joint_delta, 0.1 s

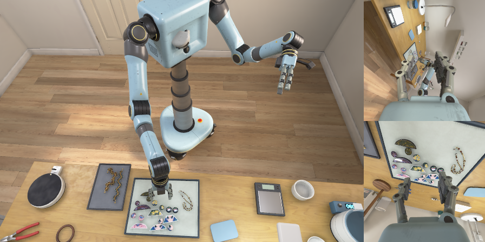R joints 41 30 58 12 -92 12, 562 -564 877, 9 -22 -97, 50 85 -15, 65. L joints 43 2 95 -127 88 54, 629 74 1159, 48 -78 -40, 21 -34 92, 50. Torso joints 474. Camera 849 -600 1840, -46 32 -83, 63 77 -6

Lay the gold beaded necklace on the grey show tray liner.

R562465462499493371500 L500501500501500500500
